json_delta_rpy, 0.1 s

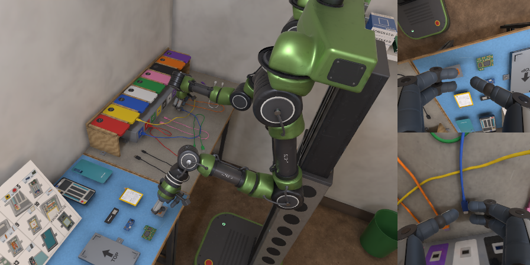R 571 -342 18, 7 -4 -100, 18 98 -3, 14, tips 0 -16 129, 12 15 130, -12 16 131. L 328 333 121, 8 1 -100, 34 94 3, 19, tips 0 18 129, 12 -17 131, -12 -17 131. Base. Camera 71 883 1063, 22 -70 -68, -92 -37 9

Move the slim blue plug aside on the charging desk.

{"right": {"position": {"x": 0.2, "y": 0.5, "z": -2.4}, "rotation": {"roll": 0.0, "pitch": 0.0, "yaw": 0.5}}, "left": {"grip": 0.14}}
